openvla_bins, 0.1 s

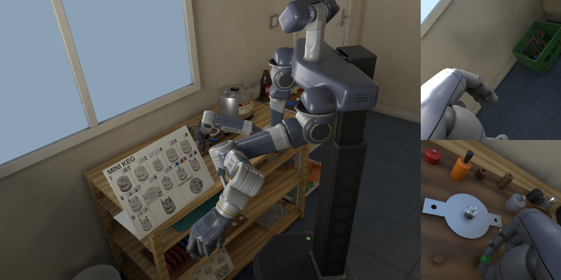R -41 31 1765, 9 85 52, -35 -47 81, 1, tips 15 34 124, 16 57 125, 7 44 66, -10 40 58, -21 39 53. L -5 293 908, 9 85 52, 93 -26 27, 45, tips 15 -17 124, 24 -76 126, 7 -77 125, -10 -40 66, -21 -39 60. Base. Camera 979, -8 -85 -52

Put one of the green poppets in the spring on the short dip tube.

132 116 132 128 127 127 0 128 128 128 128 128 128 128 128 128 128 128 128 128 128 128 128 128 128 128 128 128 118 128 128 128 128 128 128 128 128 128 128 128 128 128 128 128 128 128 128
